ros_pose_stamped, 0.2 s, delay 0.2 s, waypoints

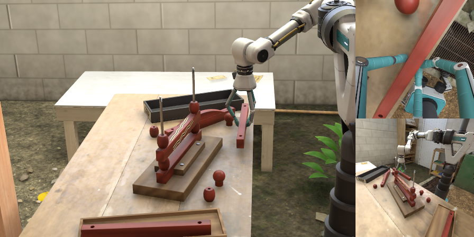R 278 -493 762, 0 1 -100, -99 16 0, 17, tips 0 -21 198, 4 11 195, -4 11 195. Base. Camera 494 1457 1612, 2 -92 -39, -100 0 -4
pose: {position: {x: 0.2784, y: -0.4925, z: 0.7620}, orientation: {x: -0.649, y: 0.761, z: 0.003, w: 0.001}}
gripper: {position: 0.0171}
thumb: {thumb_x: 0.0000, thumb_y: -0.0211, thumb_z: 0.1978}
index: {index_x: 0.0036, index_y: 0.0113, index_z: 0.1946}
middle: {middle_x: -0.0038, middle_y: 0.0112, middle_z: 0.1950}
base: {forward: 0.0000, left: 0.0000, turn_left: 0.000}

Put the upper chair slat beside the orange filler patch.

pose: {position: {x: 0.2783, y: -0.4929, z: 0.7388}, orientation: {x: -0.643, y: 0.766, z: 0.001, w: 0.003}}
gripper: {position: 0.0027}
thumb: {thumb_x: 0.0000, thumb_y: -0.0167, thumb_z: 0.1963}
index: {index_x: 0.0001, index_y: 0.0078, index_z: 0.1926}
middle: {middle_x: -0.0003, middle_y: 0.0078, middle_z: 0.1930}
base: {forward: 0.0001, left: -0.0001, turn_left: 0.000}
